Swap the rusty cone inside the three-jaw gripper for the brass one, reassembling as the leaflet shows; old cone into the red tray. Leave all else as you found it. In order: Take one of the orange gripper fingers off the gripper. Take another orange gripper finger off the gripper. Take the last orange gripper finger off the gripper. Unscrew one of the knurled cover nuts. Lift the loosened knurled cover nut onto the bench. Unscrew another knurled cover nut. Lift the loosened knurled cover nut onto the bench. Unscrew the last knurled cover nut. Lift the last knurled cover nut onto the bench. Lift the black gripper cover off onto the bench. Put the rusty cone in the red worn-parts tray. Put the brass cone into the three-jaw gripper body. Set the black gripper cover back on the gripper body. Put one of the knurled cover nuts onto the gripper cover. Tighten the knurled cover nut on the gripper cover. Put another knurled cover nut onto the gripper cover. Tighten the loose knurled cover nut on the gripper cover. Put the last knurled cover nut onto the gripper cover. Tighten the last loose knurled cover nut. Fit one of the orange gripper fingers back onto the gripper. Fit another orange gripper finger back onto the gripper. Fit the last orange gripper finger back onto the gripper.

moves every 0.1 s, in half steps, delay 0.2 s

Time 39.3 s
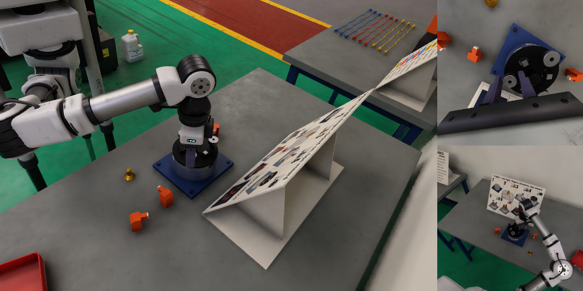C545 R497633370500600500503500600035e413602354

R500500500502624499500
R500500500502626499500
R500500500500626500500
R500500500499626498500
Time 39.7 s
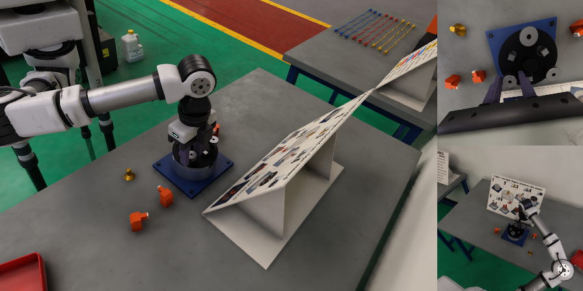C545 R497633370500600500571500570035e411596356

R500500500499624498500e495484506
R500500500500624500500e500500500
R500500500502626499500e502504499
R500500500502626499500e501508498
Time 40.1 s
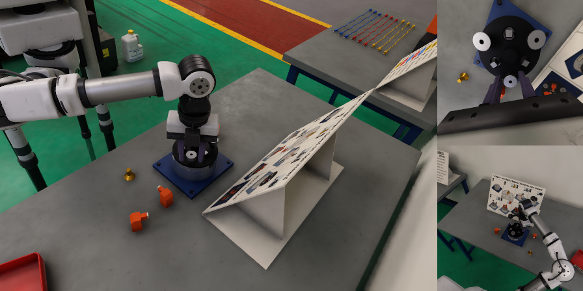C545 R497633370500600500599500488035e409590358

R500498500499626498500e500500500
R500500500500626500500e501504498
R500500500500626500500e498496501
R500500500500624500500e499504498
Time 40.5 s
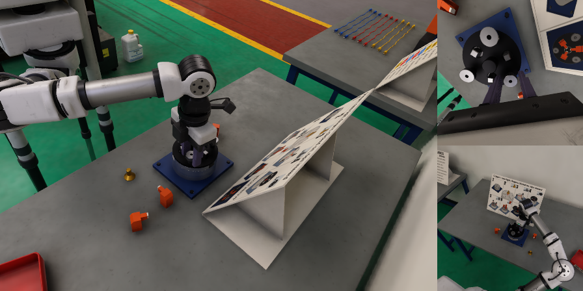C545 R497633370500600500553500415035e409591358

R500500500500624500500e499496502
R500500500499626498500e500502500
R500500500499626498500e498496501
R500500500502626499500e499502498
